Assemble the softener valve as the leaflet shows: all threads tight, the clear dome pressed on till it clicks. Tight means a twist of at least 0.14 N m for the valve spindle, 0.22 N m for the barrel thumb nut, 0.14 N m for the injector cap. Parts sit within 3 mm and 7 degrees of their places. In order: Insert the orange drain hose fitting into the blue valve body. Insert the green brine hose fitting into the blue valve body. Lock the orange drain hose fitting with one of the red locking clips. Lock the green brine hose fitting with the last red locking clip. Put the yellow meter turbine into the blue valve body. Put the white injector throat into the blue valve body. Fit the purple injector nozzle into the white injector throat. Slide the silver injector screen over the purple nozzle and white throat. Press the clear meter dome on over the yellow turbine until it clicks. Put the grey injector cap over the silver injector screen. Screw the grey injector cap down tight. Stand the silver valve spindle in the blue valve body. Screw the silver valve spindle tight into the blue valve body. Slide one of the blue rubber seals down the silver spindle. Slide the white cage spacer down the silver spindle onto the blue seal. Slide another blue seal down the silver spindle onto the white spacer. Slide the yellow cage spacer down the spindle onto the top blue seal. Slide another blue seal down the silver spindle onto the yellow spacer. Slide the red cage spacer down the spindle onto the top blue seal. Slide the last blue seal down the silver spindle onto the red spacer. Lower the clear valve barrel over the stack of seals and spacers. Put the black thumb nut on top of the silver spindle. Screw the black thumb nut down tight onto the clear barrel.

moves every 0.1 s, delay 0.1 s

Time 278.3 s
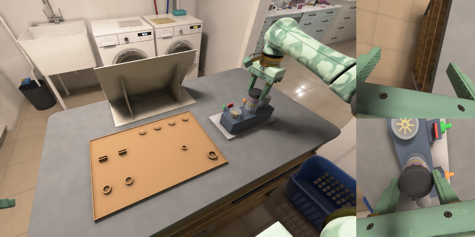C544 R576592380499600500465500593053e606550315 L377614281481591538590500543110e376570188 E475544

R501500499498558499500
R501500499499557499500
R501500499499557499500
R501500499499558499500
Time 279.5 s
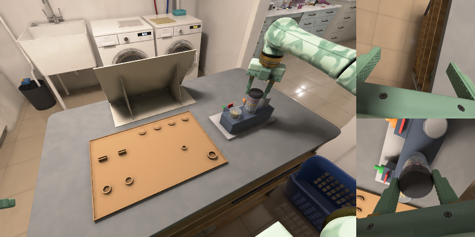C544 R576592380500600499584500445053e607544315 L376614280481591538590500543110e376570188 E475544

R500500499499557499500
R500500499499554498500
R500500499499534499500
R500500499499513499500
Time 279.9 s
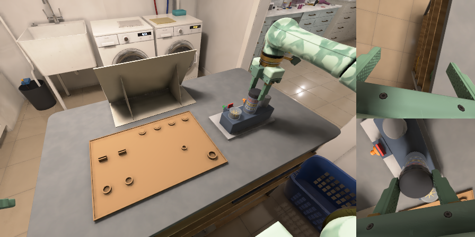C544 R576592380500600500517500401053e607543314 L376614281481591538590500543110e376570188 E475544

hold
hold
R499500499499478500514
R499500500499455500509
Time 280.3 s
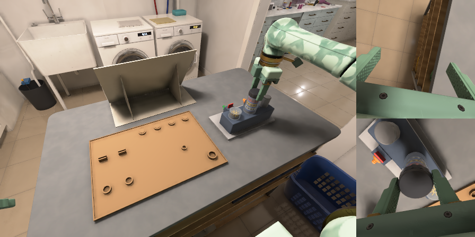C544 R577592380501600500506500400053e607543314 L376614280481591538590500543110e376570188 E475544

R500500500499445500500
R501499500499445500500
R501499499499445501500
R500500499500445501500
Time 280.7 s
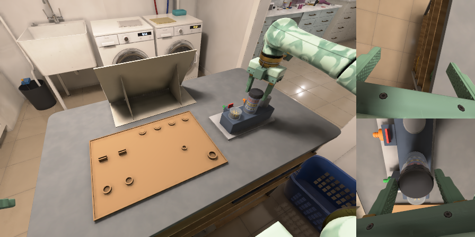C544 R577592380501600499570499428062e606544315 L377614280481591538590500543110e376570188 E475544

R500500500500445501500
R500500500500445500500
R500499499500445501500
R500499499500445501500
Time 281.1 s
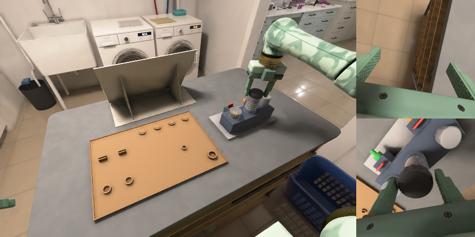C544 R576592380501600499600499500062e606546315 L376614280481591538590500543110e376570188 E475544

R500500499500445500500
R500500500500446500500
R500500500500445500500
R500499500500452501483
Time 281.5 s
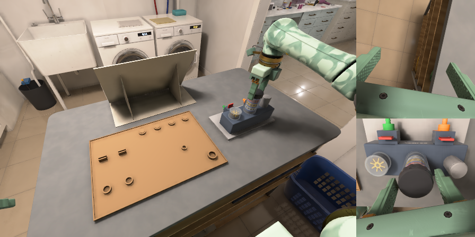C544 R576592380501600499569500572062e606548315 L376614280481591538590500543110e376570188 E475544

R500500499500489500500
R500500499500530499500
R500500500500552499500
R500500500500556499500
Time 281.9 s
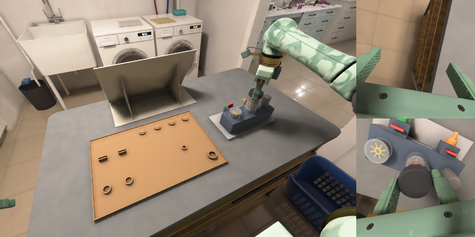C544 R576592380501600499555500584053e606549315 L376614280481591538590500543110e376570188 E475544

R501500500500556499500
R501500500500555499500
R501500499500555499500
R501500499500555498500
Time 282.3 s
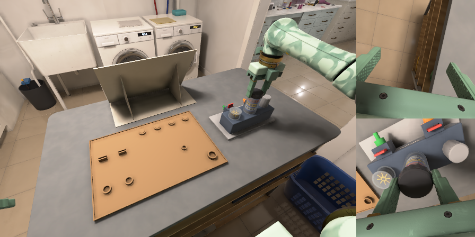C544 R576592380500600499598500518053e606547315 L377614281481591538590500543110e377570188 E475544

R501500500500555498500
R500500500499555498500e499493501
R501500500499555498500
R501500499499555498500
